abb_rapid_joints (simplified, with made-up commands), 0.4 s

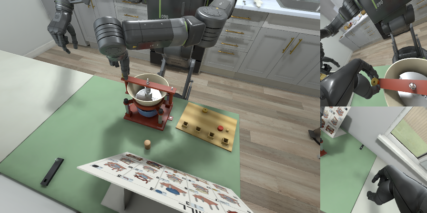R joints 97 89 -86 125 71 -67 41, 413 -374 231, 0 0 -100, 100 -1 0, 16, tips 15 25 124, 15 69 125, 7 44 74, -10 40 66, -21 39 60. L joints 92 -4 -84 47 123 -98 -95, 459 -84 205, -2 -2 -100, 86 51 -2, 17, tips 15 -25 124, 24 -55 125, 6 -59 125, -10 -43 56, -22 -42 51. Torso joints 271. Base. Camera 866 191 562, -62 -19 -76, -32 95 3
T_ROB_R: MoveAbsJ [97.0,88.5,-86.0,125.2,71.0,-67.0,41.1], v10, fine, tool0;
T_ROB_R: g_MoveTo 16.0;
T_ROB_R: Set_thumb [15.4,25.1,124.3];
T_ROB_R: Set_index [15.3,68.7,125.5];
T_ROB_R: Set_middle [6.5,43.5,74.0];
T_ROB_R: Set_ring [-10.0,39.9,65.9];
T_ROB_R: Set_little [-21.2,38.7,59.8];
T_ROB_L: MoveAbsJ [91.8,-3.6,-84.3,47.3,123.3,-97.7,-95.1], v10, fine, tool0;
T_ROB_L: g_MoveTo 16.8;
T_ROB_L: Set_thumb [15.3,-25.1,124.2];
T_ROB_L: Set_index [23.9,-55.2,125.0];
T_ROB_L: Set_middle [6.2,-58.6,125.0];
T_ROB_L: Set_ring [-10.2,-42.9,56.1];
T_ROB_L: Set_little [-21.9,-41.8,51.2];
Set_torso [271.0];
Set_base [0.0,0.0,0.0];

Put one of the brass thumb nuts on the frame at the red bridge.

T_ROB_R: MoveAbsJ [97.0,88.4,-86.0,125.2,70.9,-67.1,41.3], v10, fine, tool0;
T_ROB_R: g_MoveTo 16.1;
T_ROB_R: Set_thumb [15.3,25.3,124.3];
T_ROB_R: Set_index [15.7,68.5,125.3];
T_ROB_R: Set_middle [6.5,43.7,73.5];
T_ROB_R: Set_ring [-10.0,39.9,65.8];
T_ROB_R: Set_little [-20.9,38.6,59.9];
T_ROB_L: MoveAbsJ [91.2,3.7,-84.2,59.3,121.2,-84.5,-76.3], v150, fine, tool0;
T_ROB_L: g_MoveTo 23.6;
T_ROB_L: Set_thumb [15.5,-21.3,124.2];
T_ROB_L: Set_index [24.0,-60.6,125.4];
T_ROB_L: Set_middle [6.1,-63.5,125.3];
T_ROB_L: Set_ring [-10.2,-42.5,56.0];
T_ROB_L: Set_little [-21.4,-41.5,51.1];
Set_base [0.1,0.0,0.0];
